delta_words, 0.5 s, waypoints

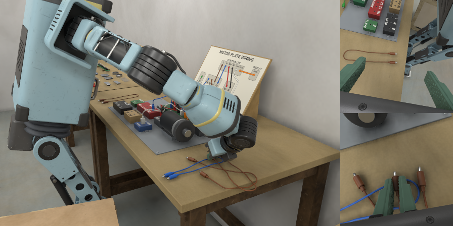R 142 503 926, -30 71 64, 91 1 41, 10. L -397 268 1643, 32 71 -62, -88 -1 -47, 99. Base. Camera 518, 0 35 94, 100 0 0

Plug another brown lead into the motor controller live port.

R right 9 up 28 away 5 tipnear 1 ccw 1 tipright 2 close 10 L right 0 B500500500
